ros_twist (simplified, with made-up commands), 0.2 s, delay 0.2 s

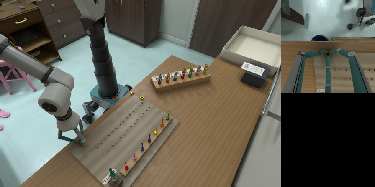R 310 -598 21, 0 0 -100, 67 74 0, 13, tips 0 -13 198, 11 6 199, -11 7 199. Base. Camera 724 -790 724, -31 60 -74, 89 45 -1

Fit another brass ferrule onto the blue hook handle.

twist: {linear: {x: 0.012, y: 0.025, z: 0.066}, angular: {x: -0.02, y: 0.00, z: 0.02}}
gripper: {position: 0.000}
thumb: {thumb_x: 0.000, thumb_y: 0.008, thumb_z: -0.002}
index: {index_x: -0.013, index_y: -0.007, index_z: -0.005}
middle: {middle_x: 0.011, middle_y: -0.006, middle_z: -0.005}
cmd_vel: {linear: {x: 0.000, y: 0.000}, angular: {z: 0.00}}
